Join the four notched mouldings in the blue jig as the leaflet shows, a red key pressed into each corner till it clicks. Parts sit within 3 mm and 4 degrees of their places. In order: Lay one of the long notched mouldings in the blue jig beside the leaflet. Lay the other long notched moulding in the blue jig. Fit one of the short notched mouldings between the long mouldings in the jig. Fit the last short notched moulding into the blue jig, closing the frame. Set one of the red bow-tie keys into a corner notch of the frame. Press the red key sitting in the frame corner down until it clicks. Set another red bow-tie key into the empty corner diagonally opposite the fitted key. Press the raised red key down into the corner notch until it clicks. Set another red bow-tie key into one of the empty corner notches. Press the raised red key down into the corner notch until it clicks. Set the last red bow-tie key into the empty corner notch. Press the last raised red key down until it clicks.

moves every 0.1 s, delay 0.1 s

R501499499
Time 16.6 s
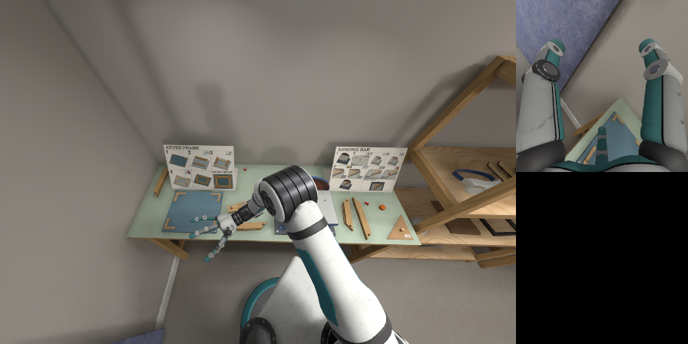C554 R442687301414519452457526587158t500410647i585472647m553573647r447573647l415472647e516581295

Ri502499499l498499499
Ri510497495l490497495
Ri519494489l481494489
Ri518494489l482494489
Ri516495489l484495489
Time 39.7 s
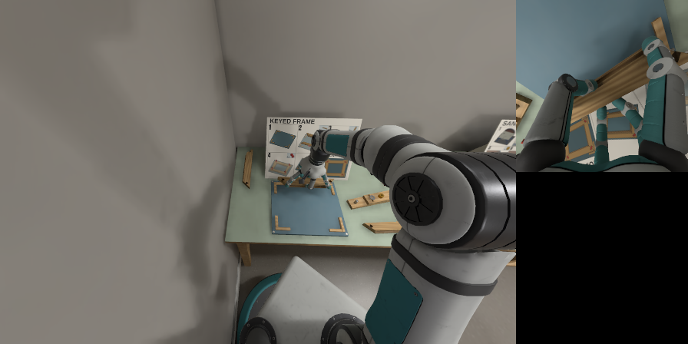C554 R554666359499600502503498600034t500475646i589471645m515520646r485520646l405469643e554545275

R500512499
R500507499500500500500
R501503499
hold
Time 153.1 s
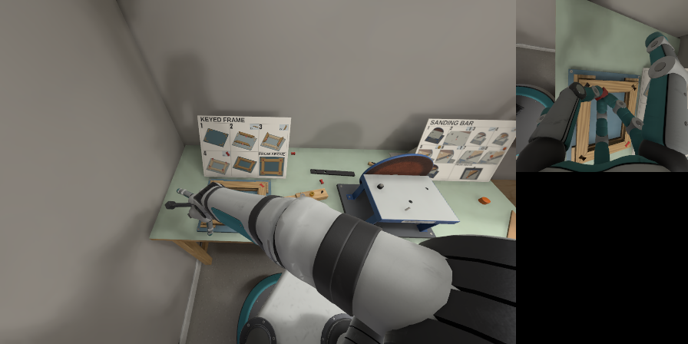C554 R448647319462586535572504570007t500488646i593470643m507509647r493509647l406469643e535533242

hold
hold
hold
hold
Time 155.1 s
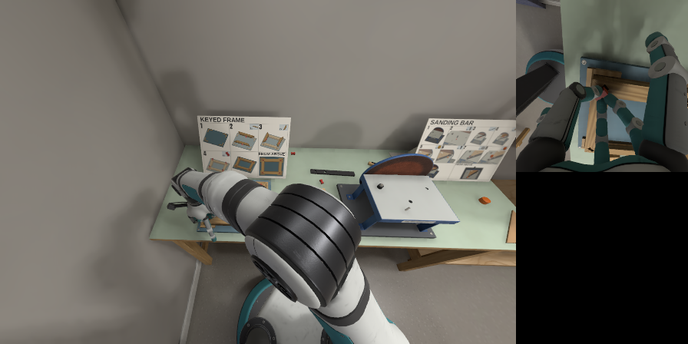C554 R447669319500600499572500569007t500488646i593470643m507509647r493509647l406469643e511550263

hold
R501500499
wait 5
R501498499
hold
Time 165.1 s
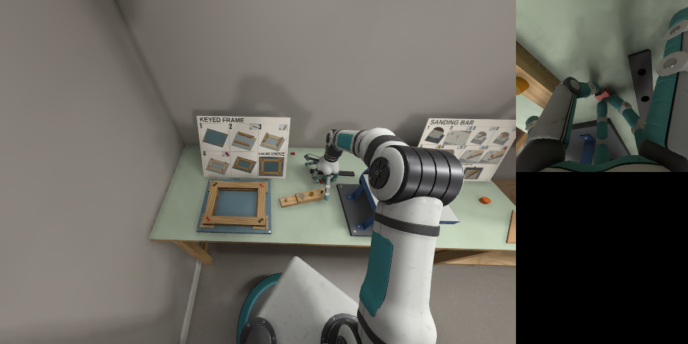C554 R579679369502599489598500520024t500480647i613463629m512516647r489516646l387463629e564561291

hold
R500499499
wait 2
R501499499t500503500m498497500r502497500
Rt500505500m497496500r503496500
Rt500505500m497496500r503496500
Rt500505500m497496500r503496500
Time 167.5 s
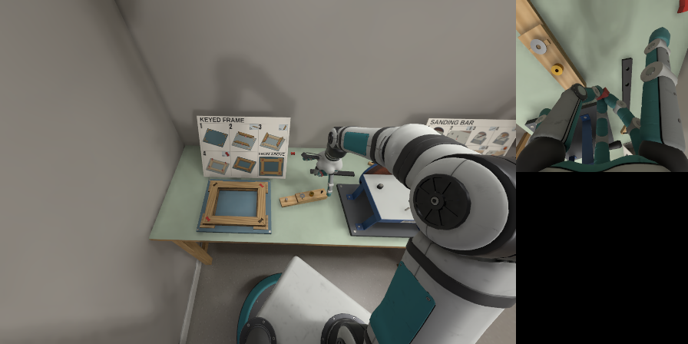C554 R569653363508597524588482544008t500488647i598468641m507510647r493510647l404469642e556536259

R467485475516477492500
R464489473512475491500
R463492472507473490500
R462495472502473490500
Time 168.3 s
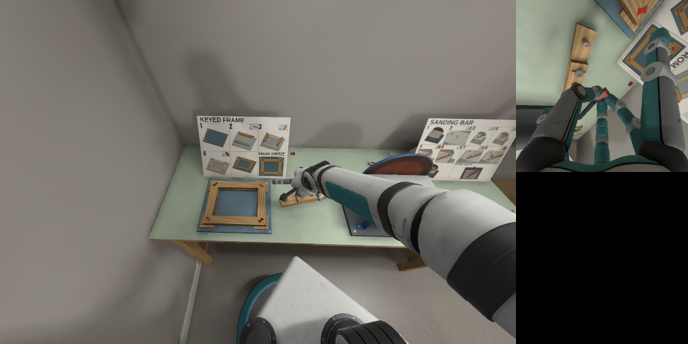C554 R537647342501587548524453585008t500488647i598468641m507510647r493510647l406469643e552529231

R465502475492473490500r502494497
R466504477490474489500
R467506478487475489500
R467508479485476490500
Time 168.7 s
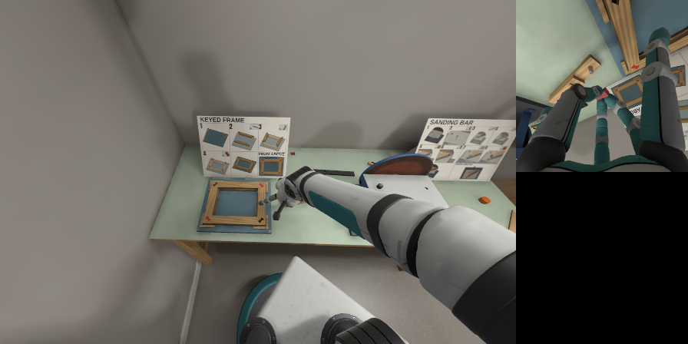C554 R522648332499593538482463591008t500488647i598468641m507510647r493509647l406469643e551529232

R468513480484476490500
R469518480484476490500
R472525481486478492500
R476530483489480494500
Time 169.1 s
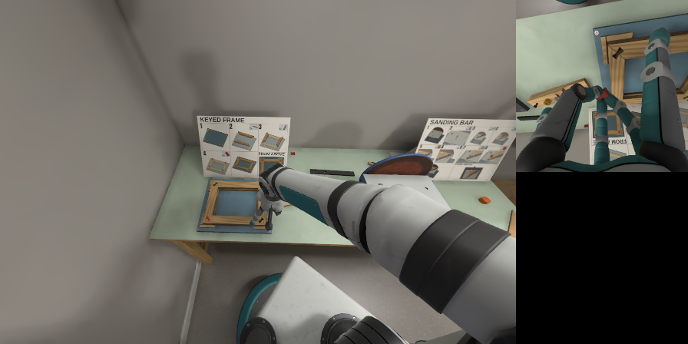C554 R509655322504598517446488583008t500488647i598468641m507510647r493509647l406469643e544531242

R483530488492486496500
R490525492496492497500
R495517496498496499500
R499510498
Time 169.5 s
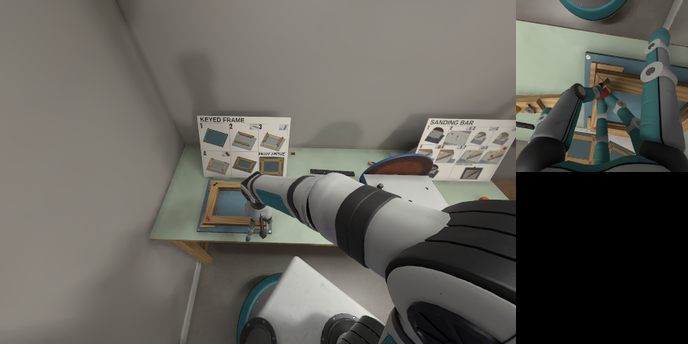C554 R502667317509599508431500573008t500488647i598468641m507510647r493509647l406469643e537535250

R500505499t500507496m498495497r501495498
R501503499
hold
hold
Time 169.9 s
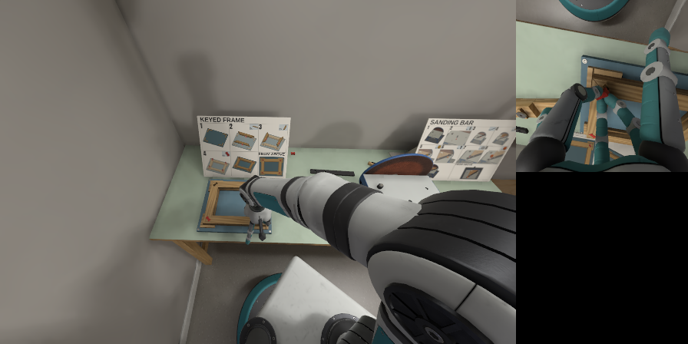C554 R502669317508599508431500572008t500489647i598468641m507510647r493510647l406469643e536535252

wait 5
R501500500
hold
hold
hold
R500501499502498498500
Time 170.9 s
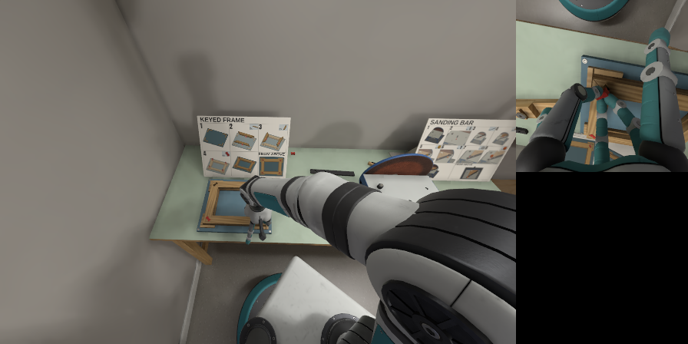C554 R502670318508599508431500572008t500489647i598468641m507510647r493510647l406469643e536535252

R500503499503497496500
R500503499502498497500
R500502500
R501502500501500500500
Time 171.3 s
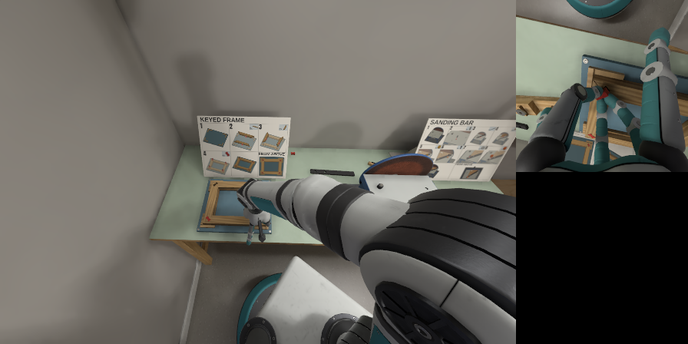C554 R502671318512599510429501570008t500489647i598468641m507510647r493510647l406469643e535536252

R501502499
Rt499507496m499495498
hold
hold
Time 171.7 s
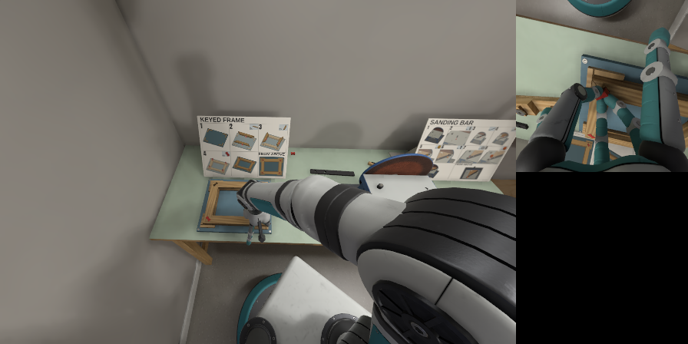C554 R502671318512599511429500570007t500488647i598468641m506510646r492509647l406469643e535536252

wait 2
R501500499t500504498i502499499m500498499r501497499
Rt500501500i501500500m500499500r501500500
Rt500499500m500501500r500501500
Rm501501500r499501500
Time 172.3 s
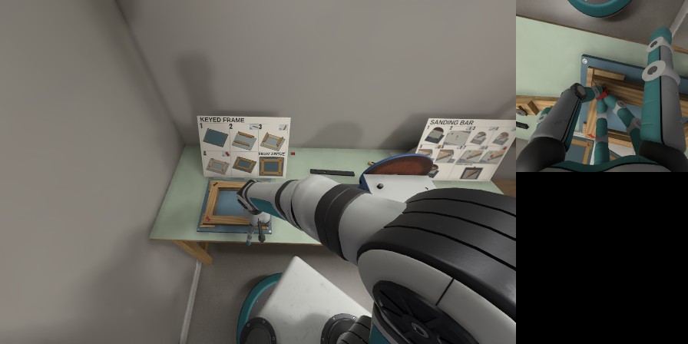C554 R502671318512599511429500570009t500487647i598469641m506510646r492510648l406469643e535536252

Rt500499500m501501500
Rt500499500i502499499m501502500r499501500l499500499
Rt500494499i503499498m504505500r496504499l498499499
Rt500491499i507497495m506507500r495506498l490497494
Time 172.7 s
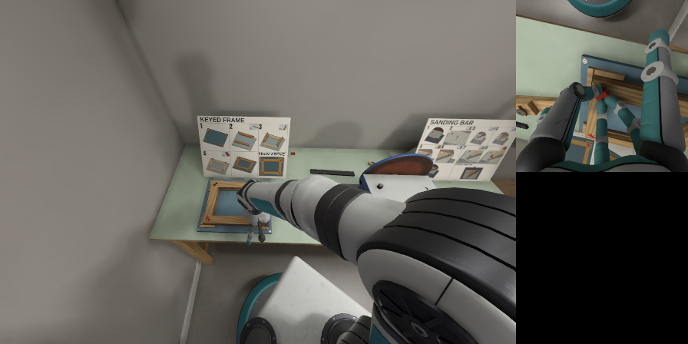C554 R502671318512599511429500570013t500486647i598468641m507512646r491512647l406469642e535536252

Rt500492500i507498495m507507501r497505499l489496493
Rt500498500i510496491m506506501r499503500l488496492
Rm505505502l490497492
Rt500502500i507498494l493498494
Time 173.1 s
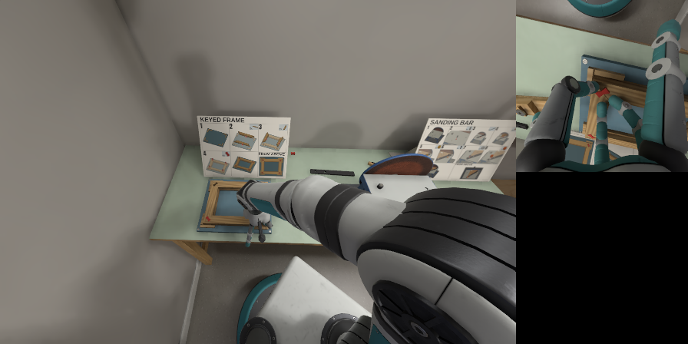C554 R502671318512599511429500570025t500479646i606465636m512517645r488516646l391464633e535536252

R500499500t500497500m506507502r498503500
R499495502499499506500t500494500i507498494m508509502r497505500l498499498
R497492504499499512500i504499496m508509502r497504500
R495494508499500515500i502499498m502503500
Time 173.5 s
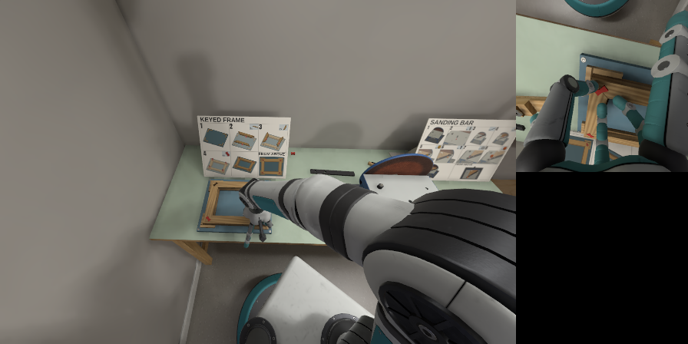C554 R501670319503599510429495570038t500475646i612464630m519524647r486520646l392464633e537535251

R493498509499500514500i502499498m497497499l496499496
R495500508500499509500
R498501503i501500499m497497500
R499504500
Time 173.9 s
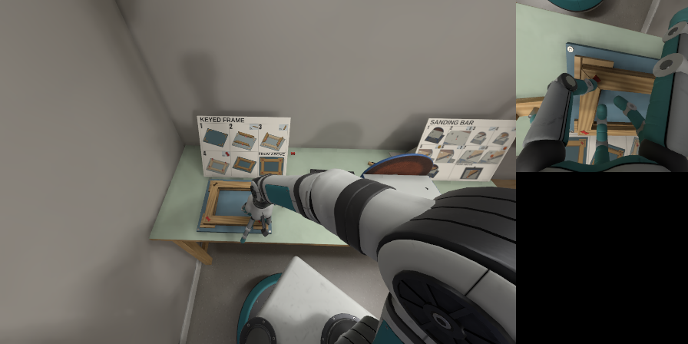C554 R498670322490599510429486569037t500474646i613463629m516522646r485521646l391465633e539535252

R500507499
R501508499
R501509500t500498502
R500510500
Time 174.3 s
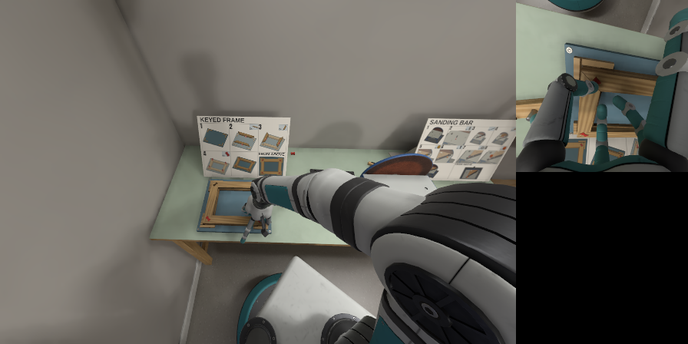C553 R498671322490599509429486569033t500478644i613464629m516522647r485521646l391465633e538536254

R500511500t500494504
Rt500493505
Rt500491506
Rt500489507
Rt500487507
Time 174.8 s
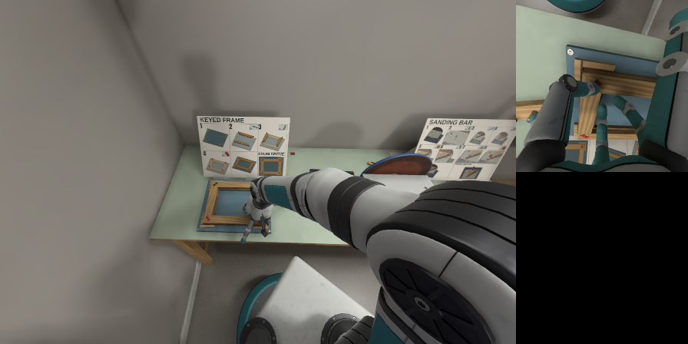C553 R498672322491599509429487570032t500480643i613464629m516522647r485521646l391465633e537536255

R499507501t500486507
R504491501t500485507
R511472500502501502500t500485507
R524457499507502503500t500493502
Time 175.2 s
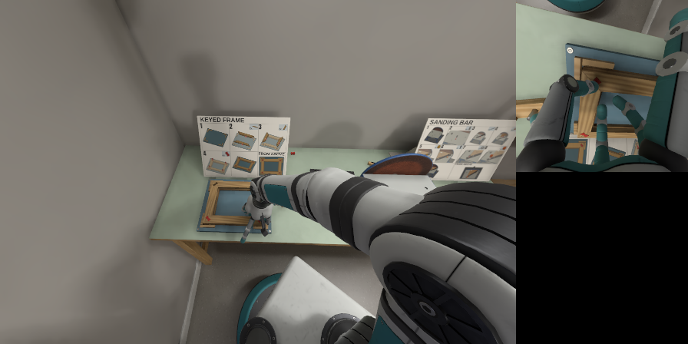C554 R499668322491599509429487570040t500468650i613464629m516522647r485521646l391465633e541534250

R536452499512502504500t500505497
R545461506516503503500t500508496
R550473515519504502500t500507497
R552485523518504499500
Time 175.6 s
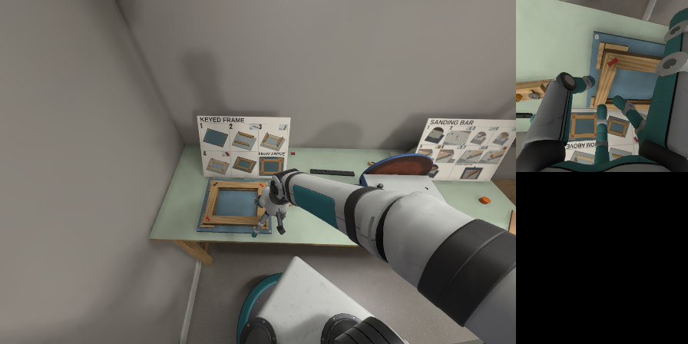C554 R515651324486595528433470568038t500471647i613464629m516522647r485521646l391465633e552529229

R553492528514504496500
R553497532508504494500
R553500534504504494500
R551503537502504495500
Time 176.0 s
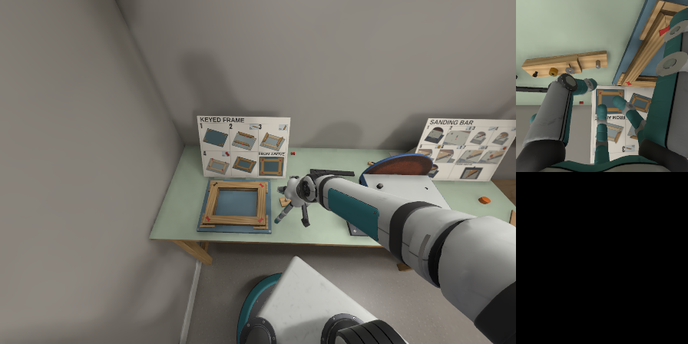C554 R537648337493589544435462566036t500474647i613464629m516522647r485521646l391465633e553529231

R549505539500504495500
R545508542499504495500
R542511545497504496500
R538513549494503497500
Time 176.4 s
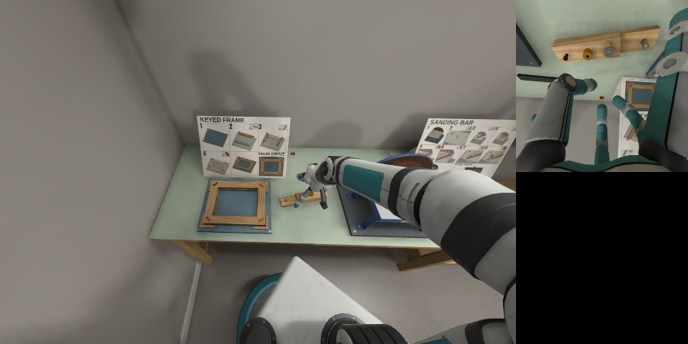C554 R557650354500590544436466569036t500474647i613464629m516522647r485521646l391465633e555532248

R533515551490503498500
R526517551487503499500
R520518551486503500500
R514517547487503500500
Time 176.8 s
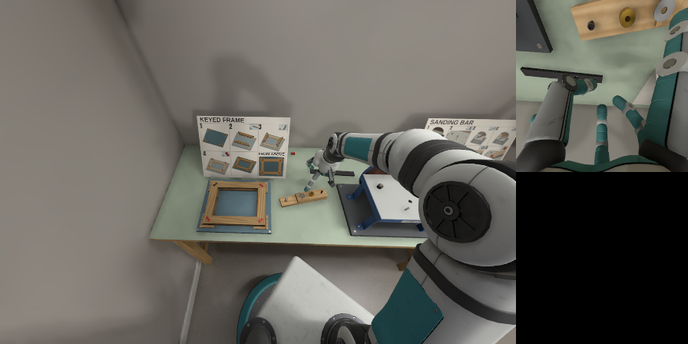C554 R570657375503596528439480576036t500474647i613464629m516522647r485521646l391465633e559545274

R508516542489502500500
R503514538490503500500
R498513536492507501500
R493513534493511501500
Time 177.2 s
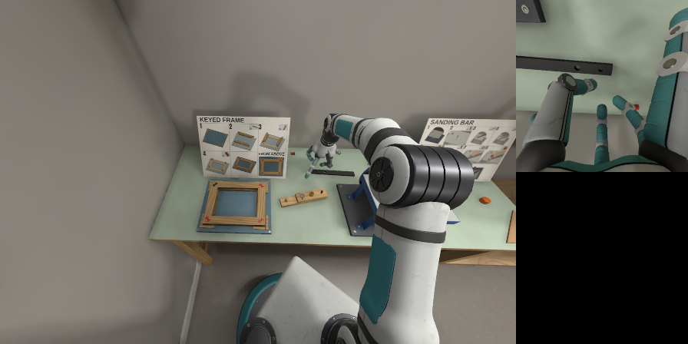C554 R573665393504599511443493582036t500474647i613464629m516522647r485521646l391465633e561564294

R489512531495515501500
R485510528496518501500
R482507522497519500500
R481506516499518500500
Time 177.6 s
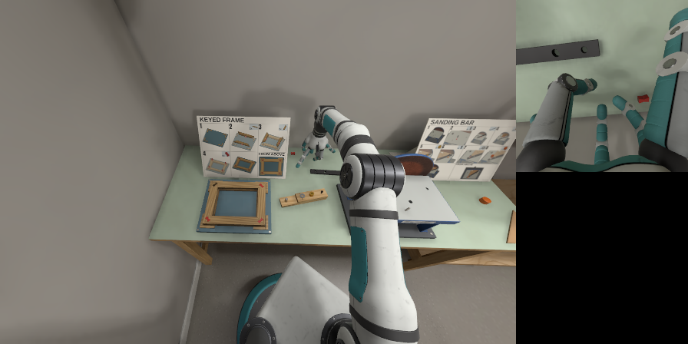C554 R568670405503600501464500593036t500474647i613464629m516522647r485521646l391465633e559585306

R484504511500515500500
R488502506501511500500
R493501503501506500500
hold
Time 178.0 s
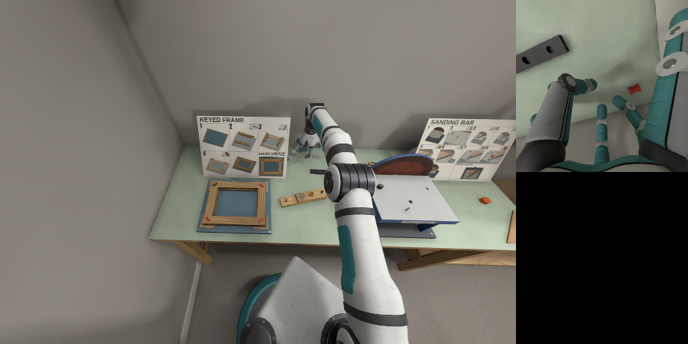C554 R562672410504600500483501599036t500474647i613464629m516522647r485521646l391465633e556594309

hold
hold
R500498498
hold
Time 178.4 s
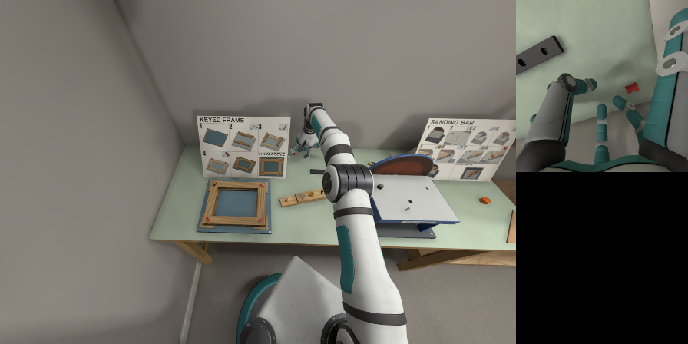C554 R562672410504600500484501599036t500474647i613464629m516522647r485521646l391465633e556594309

R500498498500501500500
hold
hold
Rm505506499
Rm508510503
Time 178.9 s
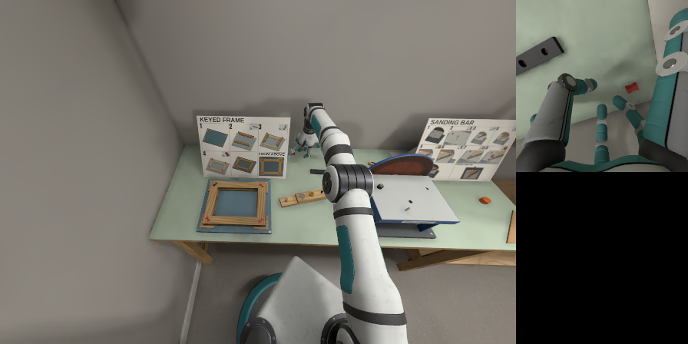C554 R562672410504600500484501599036t500474647i613464629m516522647r485521646l391465633e556594309

Rm508511503
Rm508512503
Rm507510501
Rm507509500
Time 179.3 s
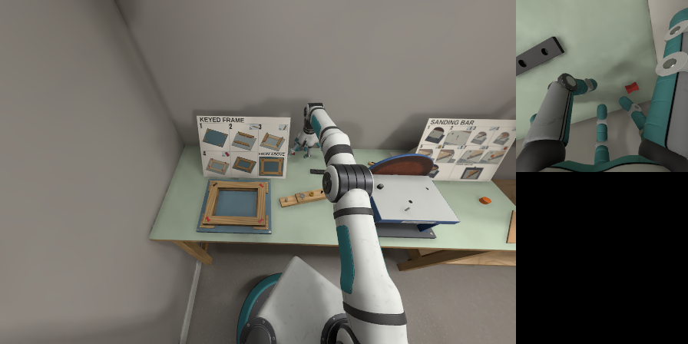C554 R562672410504600500484501599047t500474647i613464629m525535650r485521646l391465633e556594309

Rm506509499
Rm506509499
Rm506509499
Rm507509498
